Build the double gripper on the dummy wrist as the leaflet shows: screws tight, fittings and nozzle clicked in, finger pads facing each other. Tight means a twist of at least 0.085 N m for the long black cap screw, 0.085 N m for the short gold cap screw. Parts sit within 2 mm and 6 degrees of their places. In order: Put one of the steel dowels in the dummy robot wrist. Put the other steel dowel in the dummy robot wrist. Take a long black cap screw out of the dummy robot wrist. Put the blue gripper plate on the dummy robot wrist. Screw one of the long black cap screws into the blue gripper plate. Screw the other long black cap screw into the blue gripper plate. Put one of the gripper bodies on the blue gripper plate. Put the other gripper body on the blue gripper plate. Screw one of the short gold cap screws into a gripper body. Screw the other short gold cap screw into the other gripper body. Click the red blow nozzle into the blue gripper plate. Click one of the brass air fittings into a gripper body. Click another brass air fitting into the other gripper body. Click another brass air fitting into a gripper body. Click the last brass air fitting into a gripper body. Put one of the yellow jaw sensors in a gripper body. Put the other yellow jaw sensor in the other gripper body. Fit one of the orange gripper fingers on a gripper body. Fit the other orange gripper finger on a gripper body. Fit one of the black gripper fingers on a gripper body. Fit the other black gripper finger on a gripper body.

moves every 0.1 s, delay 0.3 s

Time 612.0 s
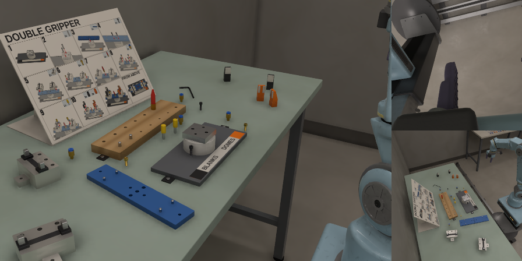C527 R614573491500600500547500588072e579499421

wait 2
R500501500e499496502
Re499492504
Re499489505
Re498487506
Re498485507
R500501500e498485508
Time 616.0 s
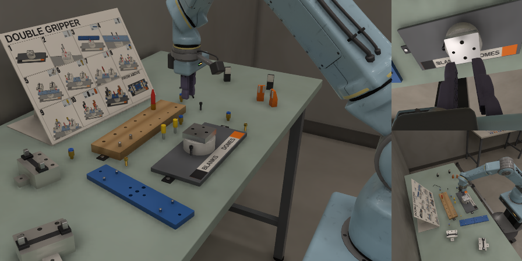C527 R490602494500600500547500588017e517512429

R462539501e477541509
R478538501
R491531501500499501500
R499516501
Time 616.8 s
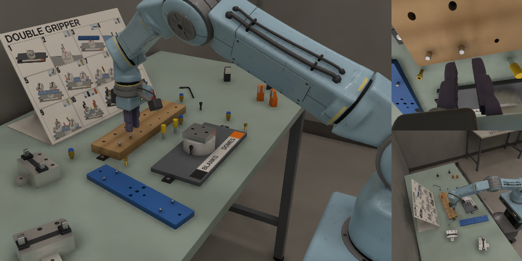C527 R463623494500600500546500589017e503535434

R500500500
R499503501
R496509503
R496514505
R499515504
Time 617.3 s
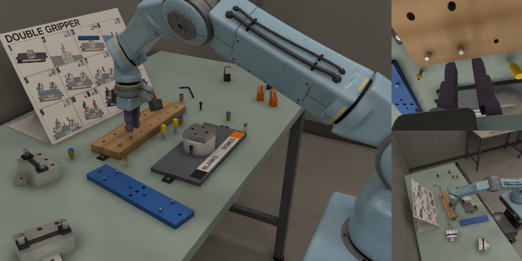C527 R463623494500600500546500589017e503536434

R500511502
hold
R500502500
hold
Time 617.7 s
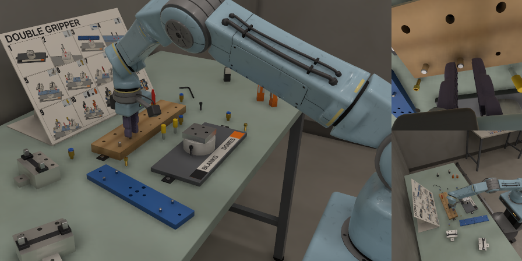C527 R462629496500600500546500589017e502540436

R500500500500501500482
hold
hold
hold
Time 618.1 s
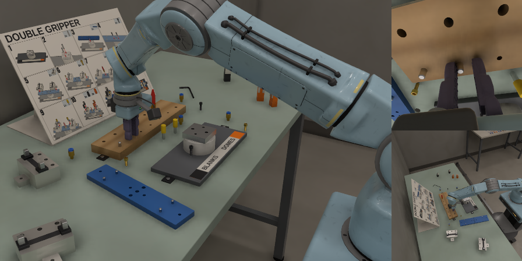C527 R462630496500600500547500588017e502540436

hold
hold
hold
hold
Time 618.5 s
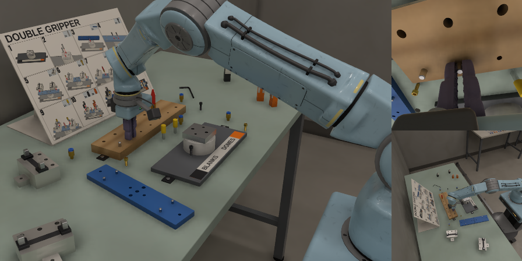C527 R462630496500600500547500588006e502540437

R500490500
R500479500
R502470499
R507469499
R525472499
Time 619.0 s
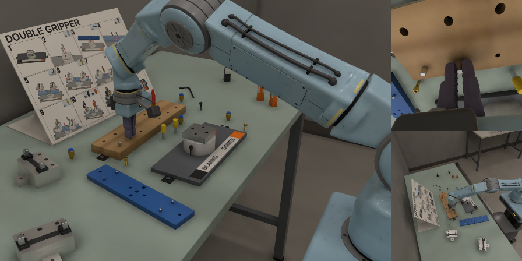C527 R462625496500600500547500588006e503538436

R545478498e518463491
R558482497
R560485495
R556487496
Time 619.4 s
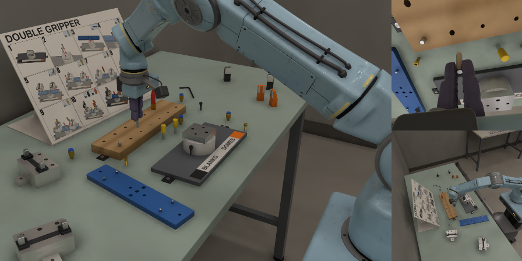C527 R472613495499600500547500588006e508525433

R548491497
R531503498
R516514499
R506513499
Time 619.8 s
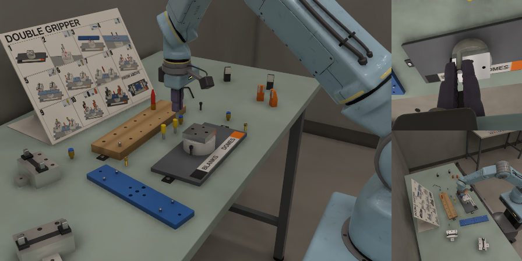C527 R496608494499600500547500588006e520510431

hold
hold
hold
R501503500
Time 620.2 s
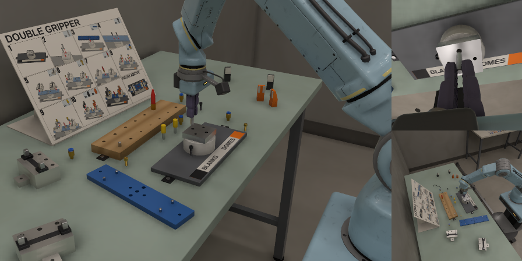C527 R501612493500600500547500588006e521510433

R502506499
R501506499
R500503499
R500505500
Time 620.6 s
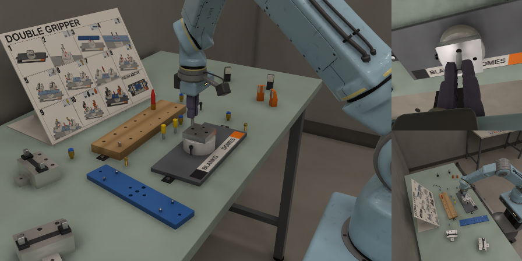C527 R501613493500600500547500588006e521510433

R500508500
R499510500
R500510500
R500507500
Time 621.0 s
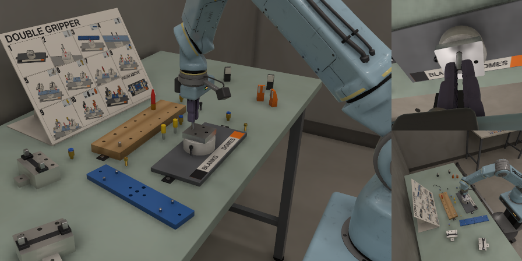C527 R501615493500600500547500588006e520511434

hold
hold
R500501500500500500515
R500501500500500500508
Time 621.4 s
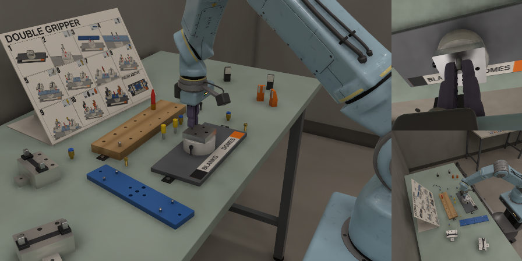C527 R501618493500600500547500588006e519513435

hold
hold
hold
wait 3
R499499500
